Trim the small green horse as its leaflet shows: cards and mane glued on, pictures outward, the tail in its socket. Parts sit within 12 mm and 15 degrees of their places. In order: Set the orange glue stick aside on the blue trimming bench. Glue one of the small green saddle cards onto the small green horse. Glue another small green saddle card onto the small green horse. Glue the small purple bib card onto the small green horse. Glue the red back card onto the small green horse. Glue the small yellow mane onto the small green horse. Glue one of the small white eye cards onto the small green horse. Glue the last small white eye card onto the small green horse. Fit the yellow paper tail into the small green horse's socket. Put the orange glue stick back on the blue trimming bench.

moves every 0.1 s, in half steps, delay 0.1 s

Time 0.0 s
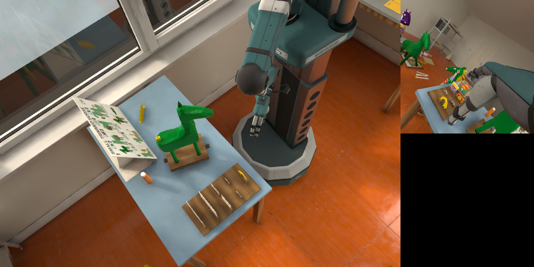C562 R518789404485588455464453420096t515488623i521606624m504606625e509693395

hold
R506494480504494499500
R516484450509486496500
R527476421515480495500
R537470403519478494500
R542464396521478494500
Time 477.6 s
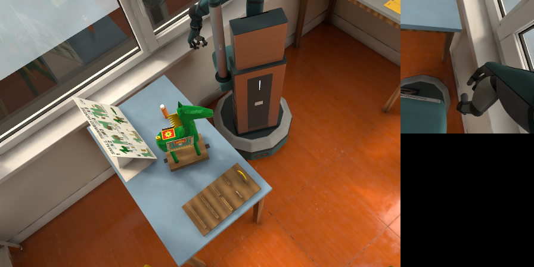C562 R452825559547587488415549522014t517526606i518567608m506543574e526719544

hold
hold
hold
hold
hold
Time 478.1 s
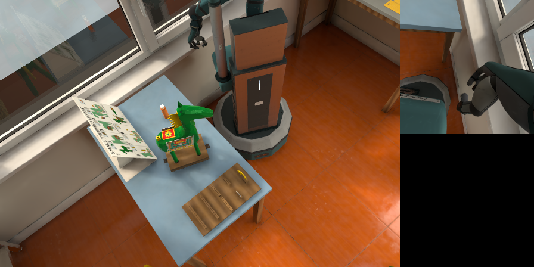C562 R452825559547587488415549522014t517526606i518567608m506543574e526719544

hold
hold
hold
hold
hold
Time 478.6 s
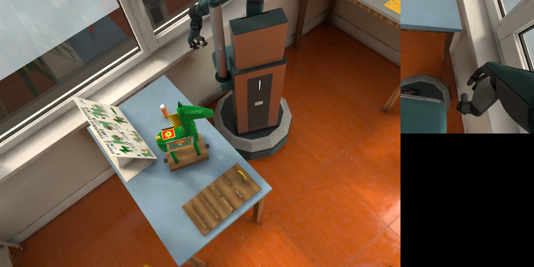C562 R452825559547587488415549522014t517526606i518567608m506543574e526719544

hold
hold
hold
hold
hold
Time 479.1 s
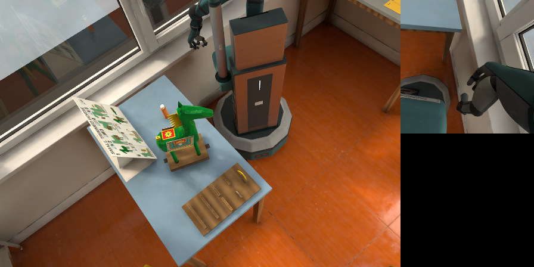C562 R452825559547587488415549522014t517526606i518567608m506543574e526719544

hold
hold
hold
hold
hold
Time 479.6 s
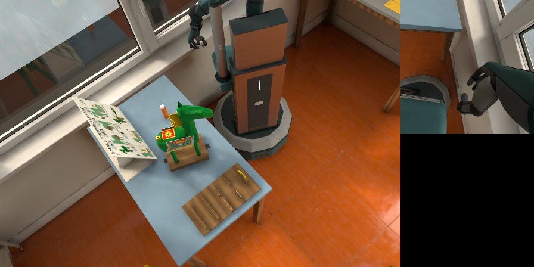C562 R452825559547587488415549522014t517526606i518567608m506543574e526719544

hold
hold
hold
hold
hold
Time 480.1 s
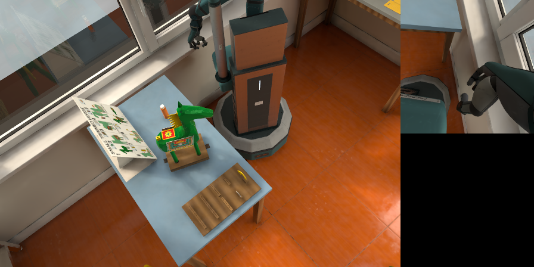C562 R452825559547587488415549522014t517526606i518567608m506543574e526719544

hold
hold
R527502531498516492500
R556504562495534485500
R577504578492546481500
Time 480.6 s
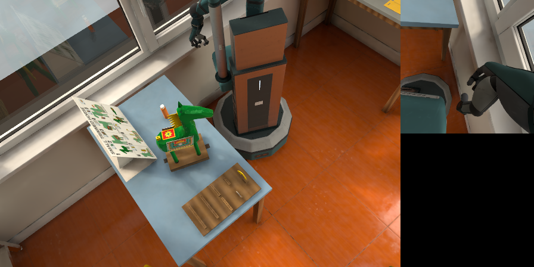C562 R456825563549585483419552528014t517526606i518567608m506543574e526719544

R590504584490552480500
R598504580488556482500
R601506573487560484500
R599506564490562490500
R593508557493562493500
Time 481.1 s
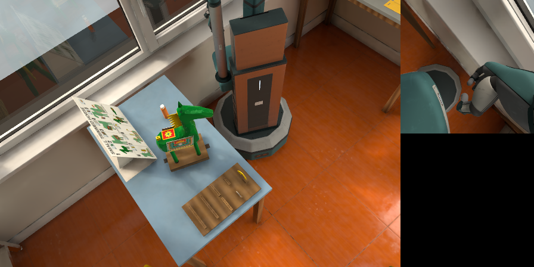C562 R482826584544574449452567556014t517526606i518567608m506543574e524719540

R592510549495560497500
R591514547500560498500
R592516542504562499500
R596518540506562501500
R603520536510560500500
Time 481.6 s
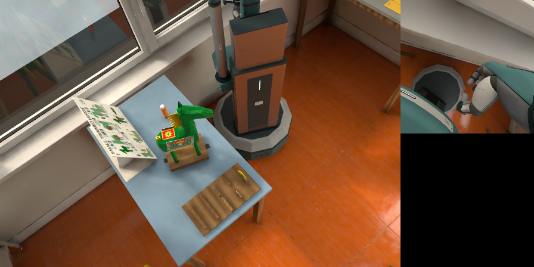C562 R507829596512572432488569571014t517526606i518567608m506543574e519719541

R609522535514558499500
R612524528516556497500
R617524521515554495500
R622524508515550495500
R626526497513548493500
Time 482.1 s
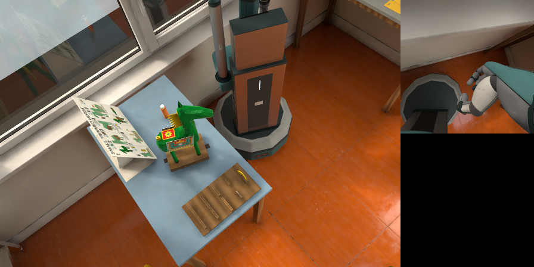C562 R540836604474580445534560572014t517526606i518567608m506543574e519719549

R625528483513546491500
R622528469511544492500
R610524461509538492500
R590520461507530493500
R554512473505518495500
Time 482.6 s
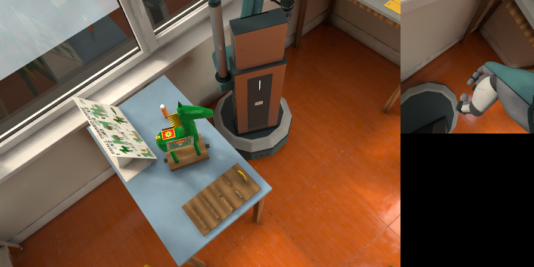C562 R570843599461585466564552557014t517526606i518567608m506543574e528720556

R522504487
hold
hold
hold
hold
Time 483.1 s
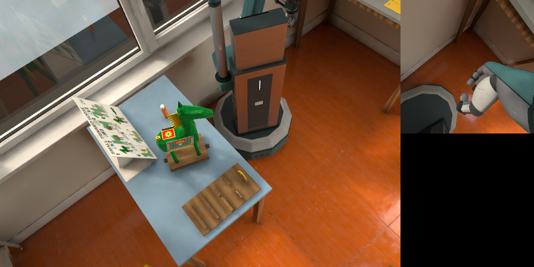C562 R575844597461587469568550554014t517526606i518567608m506543574e531720557

hold
hold
hold
hold
hold
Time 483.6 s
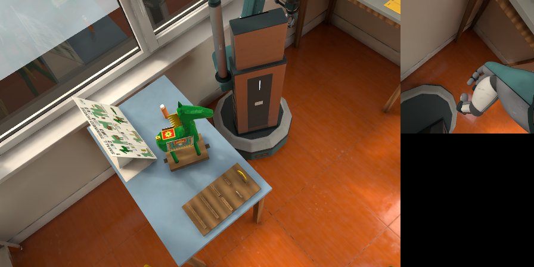C562 R575844597461587469568550554014t517526606i518567608m506543574e531720556

hold
hold
hold
hold
hold
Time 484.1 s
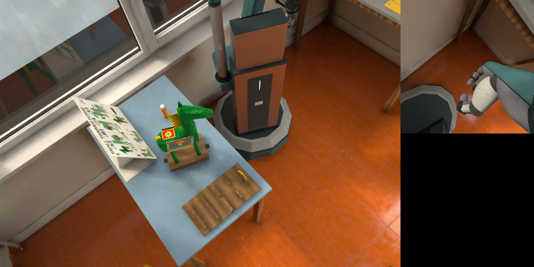C562 R575844597461587469568550554014t517526606i518567608m506543574e531720556

hold
hold
hold
hold
hold
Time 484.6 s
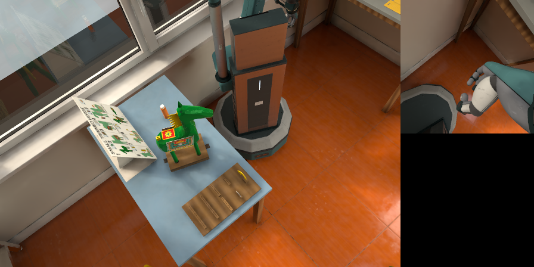C562 R575844597461587469568550554014t517526606i518567608m506543574e531720556

hold
hold
hold
hold
hold
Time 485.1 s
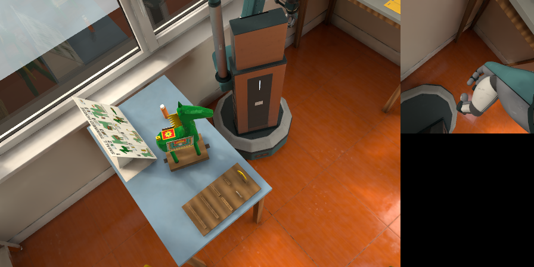C562 R575844597461587469568550554014t517526606i518567608m506543574e531720556

hold
hold
hold
hold
hold
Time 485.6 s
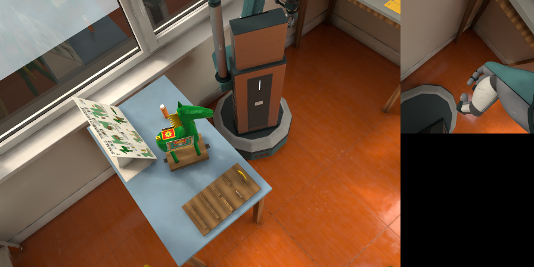C562 R575844597461587469568550554014t517526606i518567608m506543574e531720556

hold
hold
hold
hold
hold
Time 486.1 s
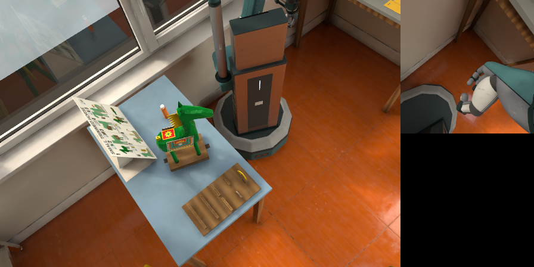C562 R575844597461587469568550554014t517526606i518567608m506543574e531720556

hold
hold
hold
hold
hold
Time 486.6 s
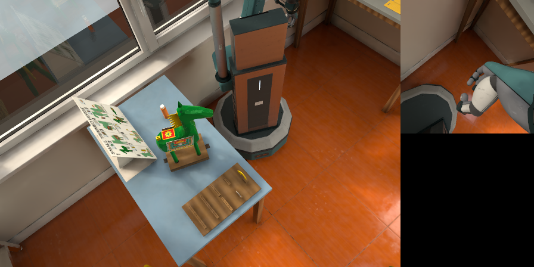C562 R575844597461587469568550554014t517526606i518567608m506543574e531720556

hold
hold
hold
hold
hold
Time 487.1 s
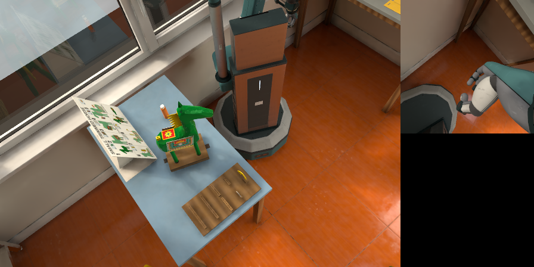C562 R575844597461587469568550554014t517526606i518567608m506543574e531720556

hold
hold
hold
hold
hold
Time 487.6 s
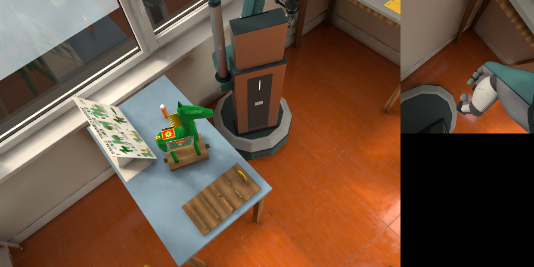C562 R575844597461587469568550554014t517526606i518567608m506543574e531720556

hold
hold
hold
hold
hold
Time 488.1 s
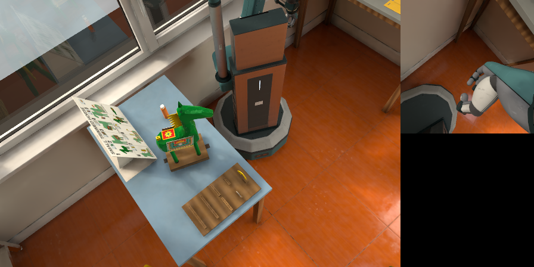C562 R575844597461587469568550554014t517526606i518567608m506543574e531720556

hold
hold
hold
hold
hold
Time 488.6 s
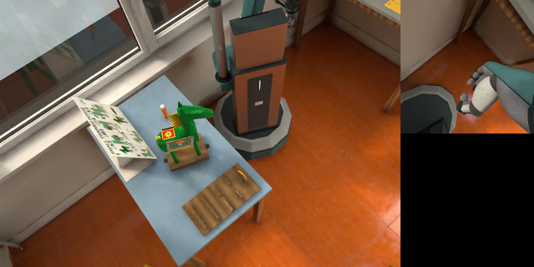C562 R575844597461587469568550554014t517526606i518567608m506543574e531720556

hold
hold
hold
hold
hold
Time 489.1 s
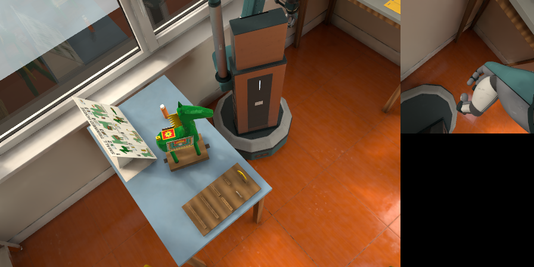C562 R575844597461587469568550554014t517526606i518567608m506543574e531720556

hold
hold
hold
hold
hold
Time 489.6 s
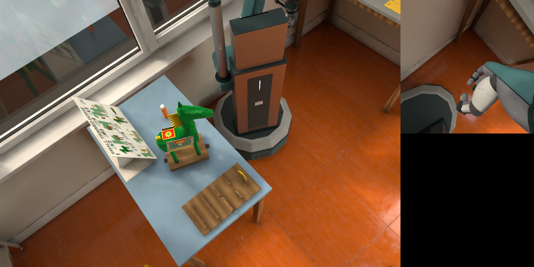C562 R575844597461587469568550554014t517526606i518567608m506543574e531720556

hold
hold
hold
hold
hold
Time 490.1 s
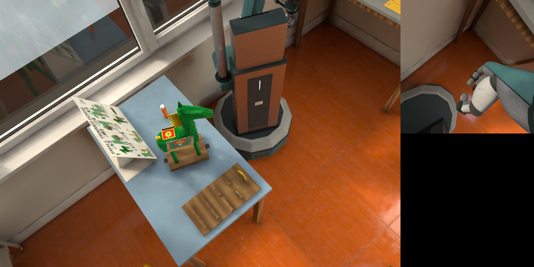C562 R575844597461587469568550554014t517526606i518567608m506543574e531720556

hold
hold
hold
hold
hold
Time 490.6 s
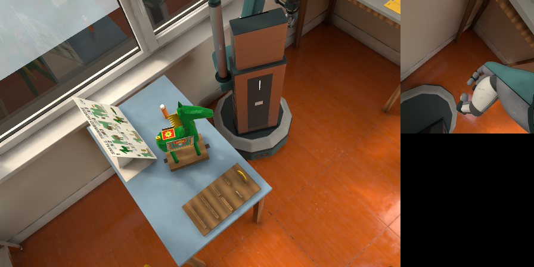C562 R575844597461587469568550554014t517526606i518567608m506543574e531720556

hold
hold
hold
hold
hold
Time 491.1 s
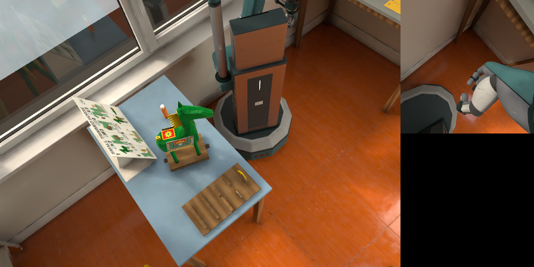C562 R575844597461587469568550554014t517526606i518567608m506543574e531720556

hold
hold
hold
hold
hold
